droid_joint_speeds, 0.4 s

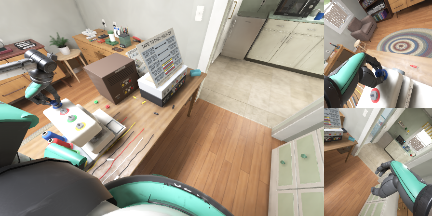R joints 93 113 -48 129 103 -80 20, 314 -398 544, 14 0 -99, 99 0 14, 44, tips 16 17 125, 24 76 125, 6 76 125, -10 40 66, -21 39 59. L joints 86 104 -94 100 58 -99 120, 250 661 266, -1 0 -100, 56 -83 -1, 21, tips 15 -27 125, 24 -61 126, 7 -65 126, -10 -40 63, -21 -40 57. Torso joints 334. Base. Head 20 48. Camera 93 27 646, 59 23 -77, 34 -94 -2

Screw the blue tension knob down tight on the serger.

[0.00, 0.00, 0.00, 0.00, 0.00, 0.00, 0.00, 0.54, 0.000, 0.000, 0.000, 0.000, 0.000, 0.000, 0.000, 0.000, 0.000, 0.000, 0.000, 0.000, 0.000, 0.000, 0.000, -0.14, 0.45, 0.04, 0.44, -0.26, 0.83, -1.04, 0.94, -0.001, 0.006, 0.002, 0.001, -0.003, 0.001, -0.001, 0.000, -0.001, 0.000, 0.000, -0.010, -0.001, 0.000, -0.006, 0.000, 0.000, 0.000, 0.000, 0.00, 0.00]
